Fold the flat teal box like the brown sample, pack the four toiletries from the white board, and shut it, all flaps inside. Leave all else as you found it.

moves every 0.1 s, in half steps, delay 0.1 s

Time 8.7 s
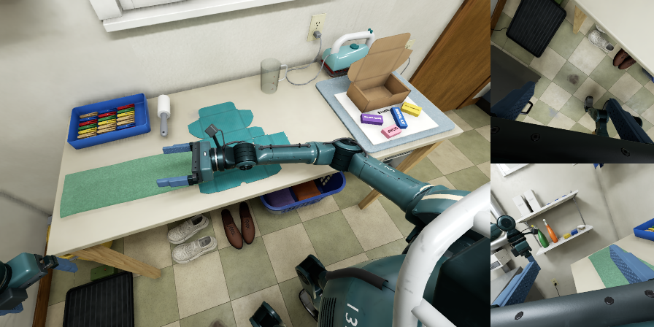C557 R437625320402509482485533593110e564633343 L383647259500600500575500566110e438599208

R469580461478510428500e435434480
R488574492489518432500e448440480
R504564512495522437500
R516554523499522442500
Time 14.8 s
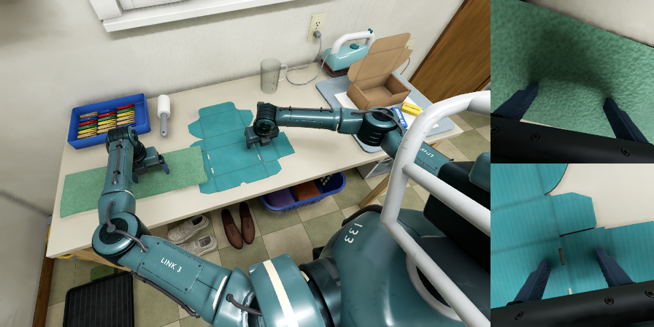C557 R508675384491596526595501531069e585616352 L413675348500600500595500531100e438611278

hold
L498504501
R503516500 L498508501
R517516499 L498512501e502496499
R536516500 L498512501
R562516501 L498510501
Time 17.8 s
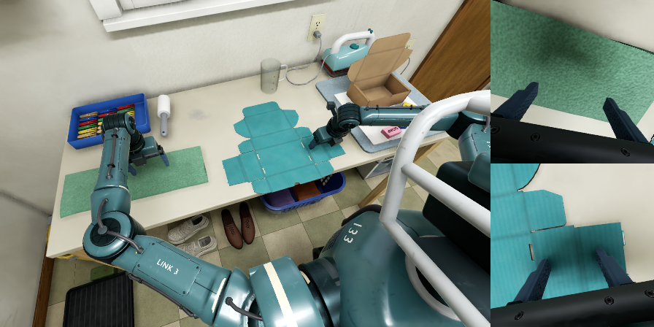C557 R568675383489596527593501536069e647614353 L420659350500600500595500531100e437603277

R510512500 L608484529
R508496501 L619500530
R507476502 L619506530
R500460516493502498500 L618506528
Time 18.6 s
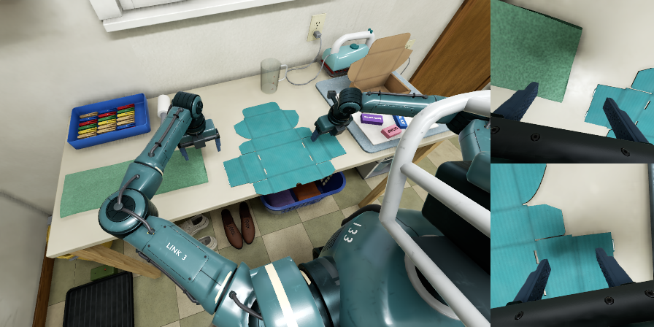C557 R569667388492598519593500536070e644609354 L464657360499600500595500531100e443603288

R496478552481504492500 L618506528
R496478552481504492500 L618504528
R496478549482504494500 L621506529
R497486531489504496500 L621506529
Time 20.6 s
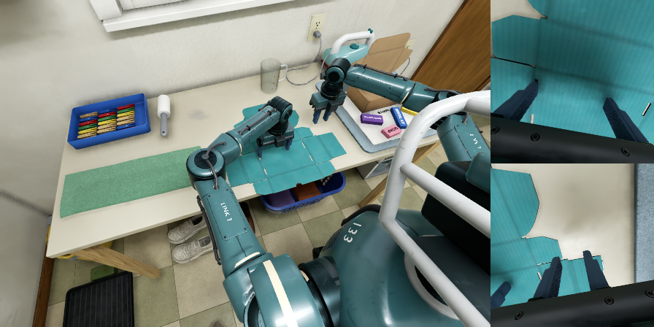C557 R569663403500600500595500531024e629608358 L523676373500600500596500530100e475612316

L500520500e505506503
L500518500e504504502
Le500504500
Re500500500
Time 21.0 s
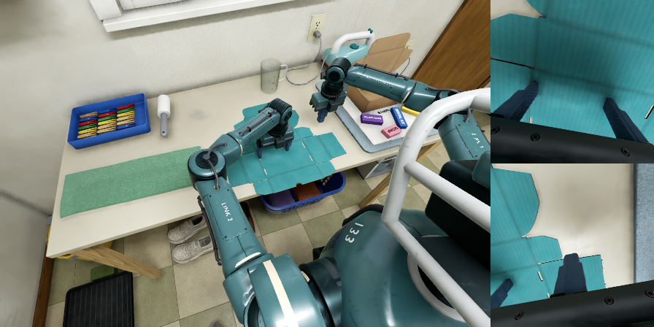C557 R569663403500600500595500531000e629608358 L523677373500600501596500530100e476611316

hold
hold
hold
hold
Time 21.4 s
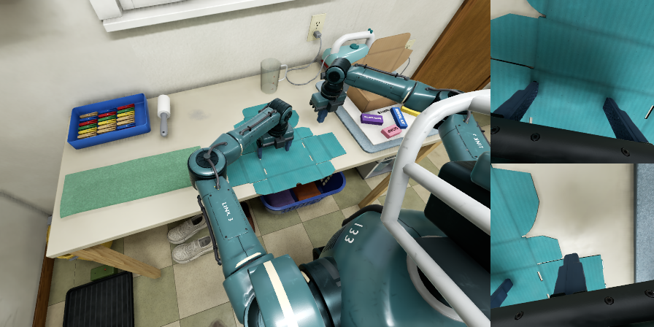C557 R569663403500600500595500531000e629607358 L523677373500600500596500530100e476611316

R500504503
R498504504
hold
hold
hold
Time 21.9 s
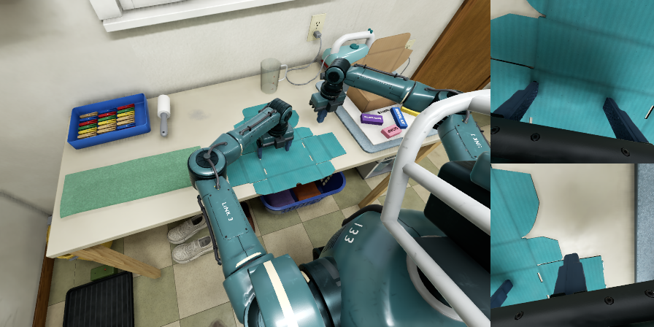C557 R569663403500600500595500531000e629608358 L523677373500600500596500530100e476611316

R498518501
R496534501
R494544499
R494542499
R494542499
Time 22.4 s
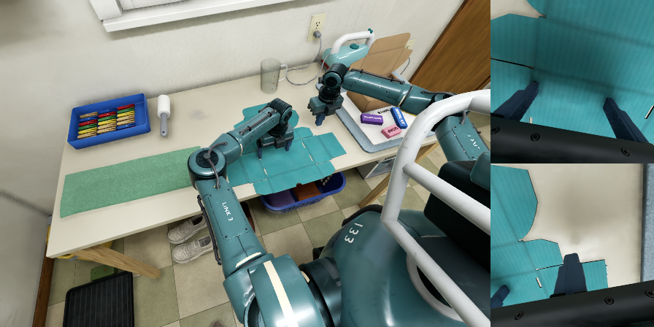C557 R568668403500600500595500531000e628610358 L523677373500600500596500530100e476611316

R493542501
R492532499
R489520499
R487512497
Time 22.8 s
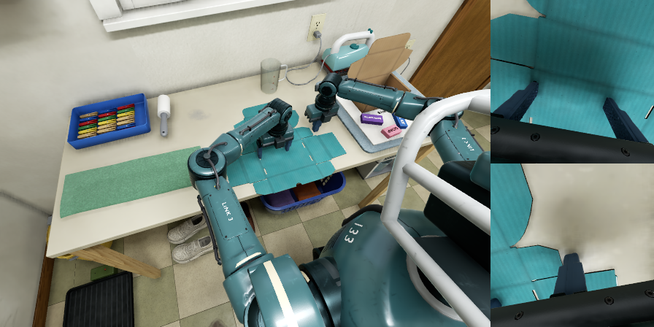C557 R567676402500600500595500531000e627614358 L523677373500600501596500530100e476611316

R482510497
R481500495
R483488495498498504500
R483474495494500515500
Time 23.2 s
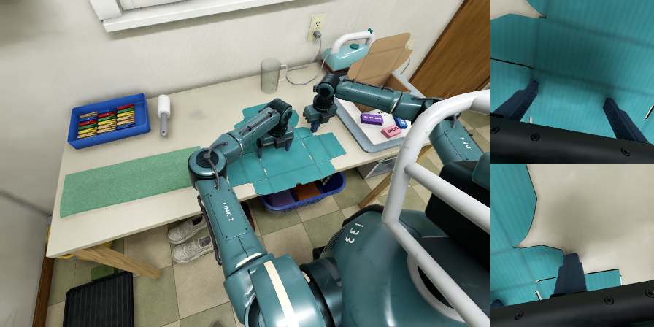C557 R565676402500600500595499531000e625614358 L523677373500600501596500530100e476611316

R474464493490500529500e522494498
R466466489486498537500e527498496
R462470487486498540500
R453480484487498538500
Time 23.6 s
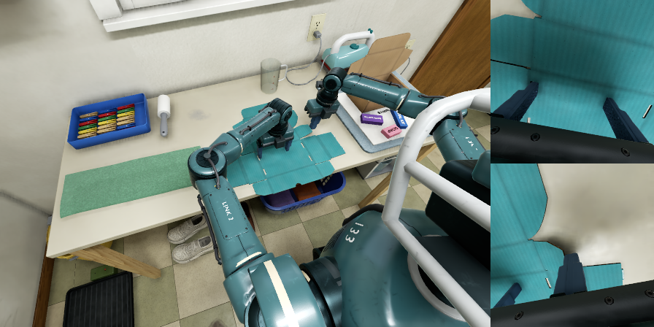C557 R562669401482598494594519530000e631613358 L523677374500600500596500530100e476611316

R442490480487498538500
R442500482486500537500
R447510486488500536500
R450520486489500534500
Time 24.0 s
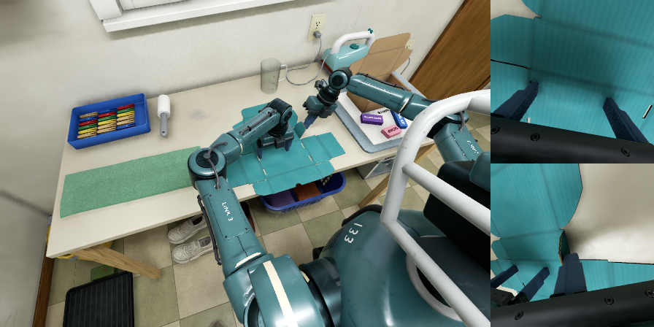C557 R552667397460591487586542528000e632618357 L523677374500600501596500530100e476611316

R453528486491500530500
R462532487492500522500
R470532491494500515500
R482520497496500508500
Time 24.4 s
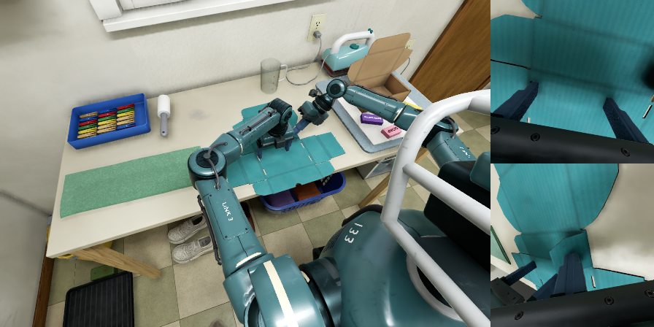C557 R542672394441578481574562525000e631628355 L523677374500600500596500530100e476611316

R492510499
hold
hold
R512476506502500490500
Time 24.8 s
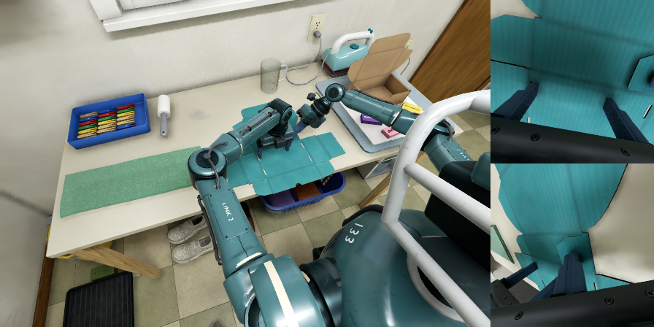C557 R541673394439577480573564524000e630628355 L523677374500600501595500530100e476611316

R533446509507500479500e516448510
R557428513510500474500e528434509
R573434505512500470500e540434501
R572452475516502472500
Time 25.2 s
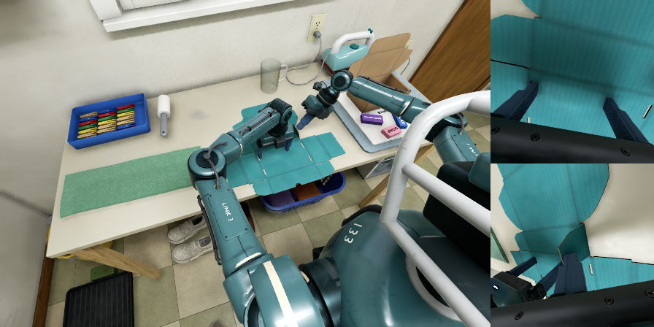C557 R551661395453587485582550528000e635617356 L523677374500600500595500530100e476611316

R566470442520504474500
R559486417522506477500
R553492409524506478500
R544500401524506478500
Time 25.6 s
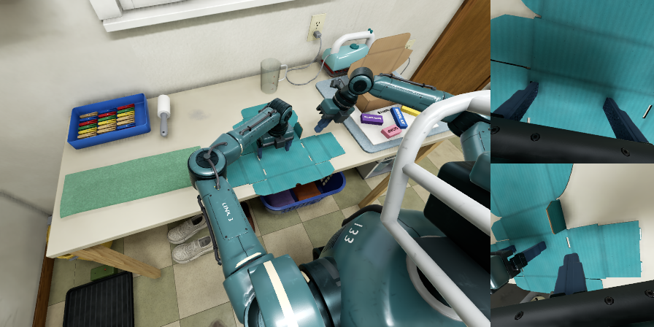C557 R563656382466594499590532530000e647612353 L523677374500600500595500530100e476611316

R534506398521504478500
R519512395519502479500
R503518398517502479500e476488514
R489526396514500479500e443490528
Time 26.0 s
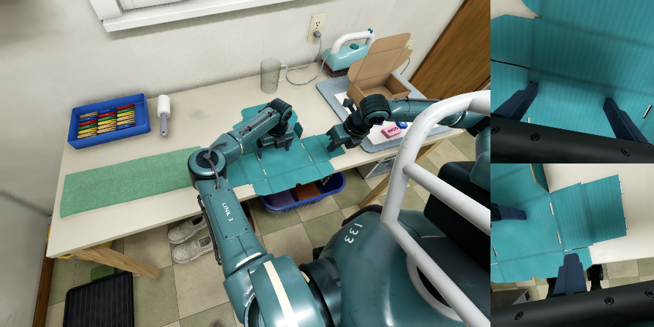C557 R569657361481597515594514531000e655609350 L523677374500600501595500530100e476611316

R477532401515500480500e414496536
R460536419521500491500
R446540436528502503500
R433542446530500509500
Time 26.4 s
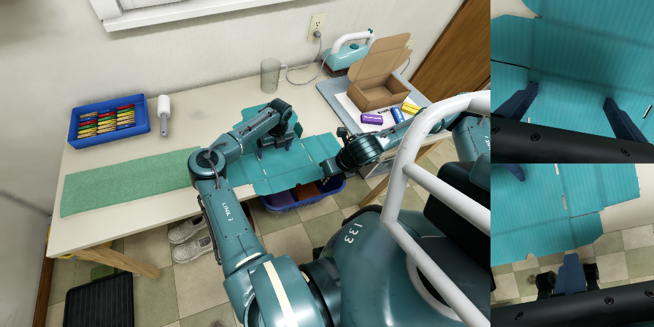C557 R563664342491595529595500532000e639608356 L523677374500600500595500530100e476611316

R434540456529500510500
R456524474518500509500
R482510491
hold
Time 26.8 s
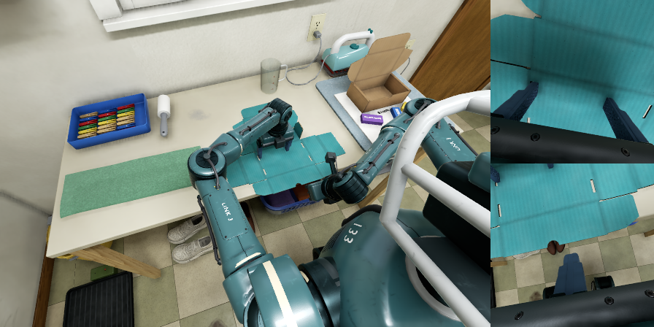C557 R552670334485588545595500531000e616615359 L523677374500600500595500530100e476611316

hold
R497536505502500499500
R490566510506500501500e490532498
R488566520e492524496
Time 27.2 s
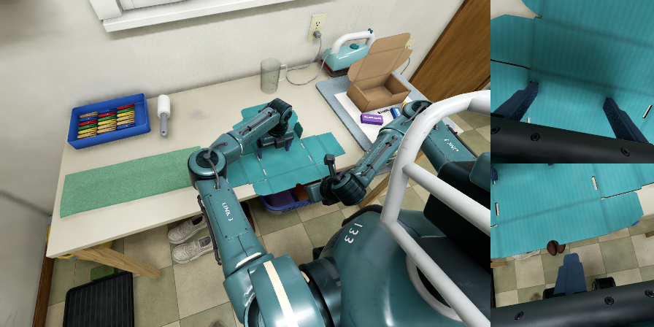C557 R551677335485587546595500531000e615618358 L523677374500600500595500530100e476611316

R489540527e503512497
R488514530
R489496527501500502500
R492478519
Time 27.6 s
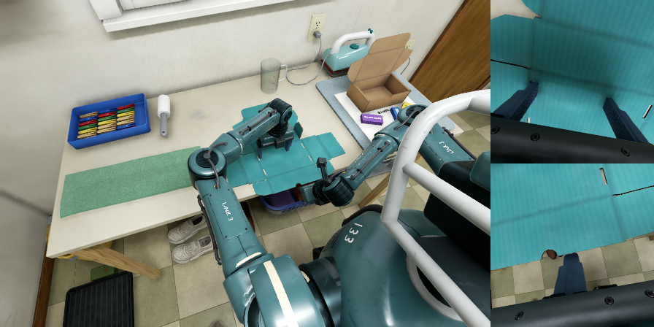C557 R549681340484587547595500531000e616619358 L523677374500600501595500530100e476611316

R497466513
R497456515
R493454521
R488452533504500502500e508462504
